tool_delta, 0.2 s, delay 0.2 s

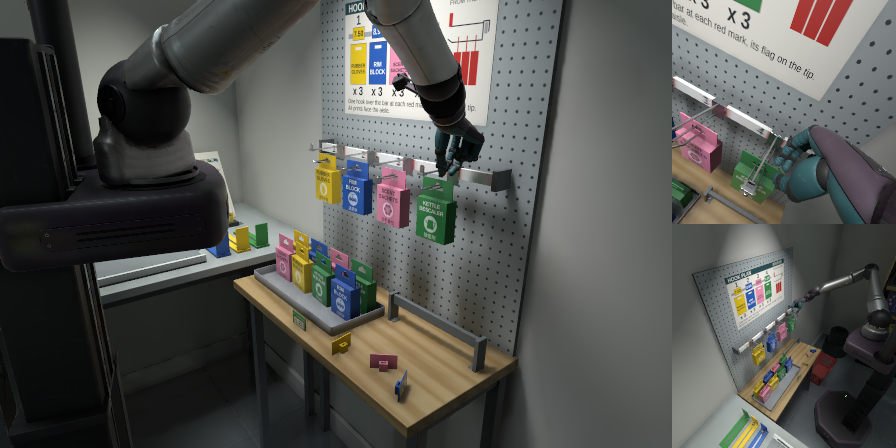R 229 177 905, -8 96 27, 77 -12 63, 7, tips 15 36 124, 24 58 125, 7 58 125, -10 40 65, -22 39 59. Base. Camera 606, 0 31 95, 100 0 0

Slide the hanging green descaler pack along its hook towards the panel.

R506476485500500500499t500500500i500500500m500500500r500500500l501500499 B500500500
